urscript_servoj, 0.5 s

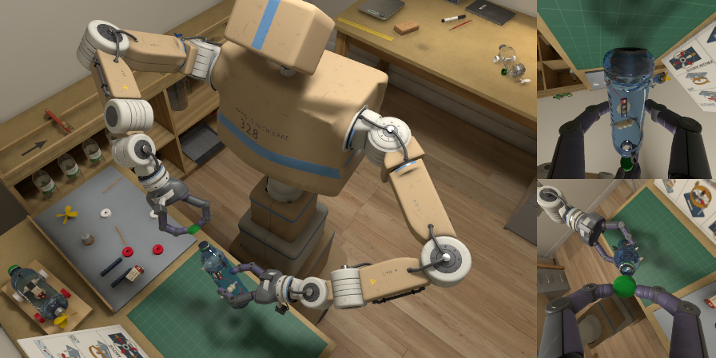R joints 126 15 -116 94 -33 34 -125, 409 -2 264, 0 53 -85, 69 -62 -38, 24, tips 0 -23 130, 0 18 130. L joints 78 54 -102 107 -10 15 -36, 426 99 139, 23 -88 -40, 97 16 20, 45, tips 0 33 146, 0 -28 146. Torso joints 539. Base. Camera 710 410 1087, -50 -34 -79, -56 83 0
servoj([2.2076, 0.2689, -2.0294, 1.6487, -0.5780, 0.5947, -2.1813]) # right
rq_move(206) # right
set_thumb([0.000, -0.023, 0.130]) # right
set_index([0.000, 0.018, 0.130]) # right
servoj([1.3528, 0.9388, -1.7741, 1.8668, -0.1819, 0.2613, -0.6217]) # left
rq_move(164) # left
set_thumb([0.000, 0.033, 0.146]) # left
set_index([0.000, -0.028, 0.146]) # left
set_torso([0.539])
set_base([0.000, 0.000, 0.0000])

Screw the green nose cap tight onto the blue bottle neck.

servoj([2.1606, 0.2316, -2.0319, 1.6309, -0.5629, 0.5494, -2.1758]) # right
rq_move(236) # right
set_thumb([0.000, -0.015, 0.127]) # right
set_index([0.000, 0.005, 0.124]) # right
servoj([1.3529, 0.9394, -1.7741, 1.8688, -0.1814, 0.2598, -0.6226]) # left
rq_move(194) # left
set_thumb([0.000, 0.016, 0.142]) # left
set_index([0.000, -0.004, 0.138]) # left
